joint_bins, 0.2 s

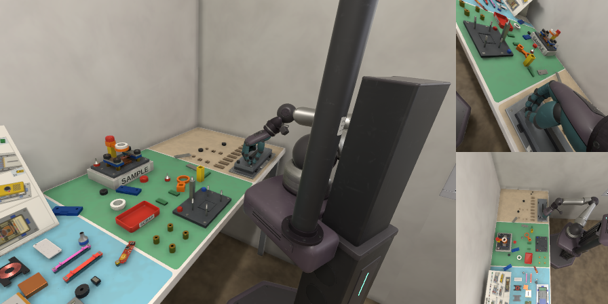R joints 94 85 95 127 -65 57 -32, 375 -46 66, 1 1 -100, 50 86 2, 5, tips 15 38 124, 24 59 125, 6 57 126, -10 43 56, -22 42 51. Torso joints 623. Base. Camera -301 518 487, 77 -50 -41, -52 -85 6

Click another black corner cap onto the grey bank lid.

130 131 125 129 127 126 124 0 128 128 128 128 128 128 128 127 127 128 128 128 128 128 128 128 128 128 128
